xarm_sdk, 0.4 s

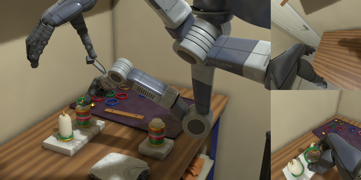R 405 -525 180, 58 -18 -79, -29 -96 1, 37, tips 15 10 125, 15 79 126, 6 45 66, -10 42 58, -21 41 53. L 513 -38 508, 0 0 -100, -100 0 0, 96, tips 15 12 123, 21 -106 124, 4 -106 125, -13 -107 122, -28 -104 102. Base. Camera 571 643 721, -27 -88 -40, -95 30 -1
right.set_servo_cartesian([404.7, -525.0, 179.6, 179.5, -37.7, -16.8])
right.set_gripper_position(331)
right.move_thumb(15.5, 9.6, 124.6)
right.move_index(14.5, 79.2, 125.6)
right.move_middle(6.2, 44.7, 65.6)
right.move_ring(-9.7, 41.7, 58.5)
right.move_little(-21.5, 41.1, 52.9)
left.set_servo_cartesian([513.1, -38.4, 507.7, 179.9, 0.1, -90.0])
left.set_gripper_position(850)
left.move_thumb(15.1, 12.0, 123.1)
left.move_index(21.1, -105.7, 124.2)
left.move_middle(4.0, -106.2, 125.3)
left.move_ring(-12.5, -106.9, 121.5)
left.move_little(-28.1, -104.4, 102.2)
base.move(0.0, 0.0, 0.0)

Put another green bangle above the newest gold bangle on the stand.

right.set_servo_cartesian([439.0, -493.5, 179.7, 179.8, -38.0, -16.2])
right.set_gripper_position(194)
right.move_thumb(14.9, 17.0, 124.4)
right.move_index(15.1, 72.3, 125.2)
right.move_middle(6.2, 44.8, 65.6)
right.move_ring(-9.9, 41.1, 58.6)
right.move_little(-21.2, 41.1, 52.9)
left.set_servo_cartesian([513.0, -38.7, 507.7, 179.9, 0.1, -90.0])
base.move(0.1, 0.0, 0.0)
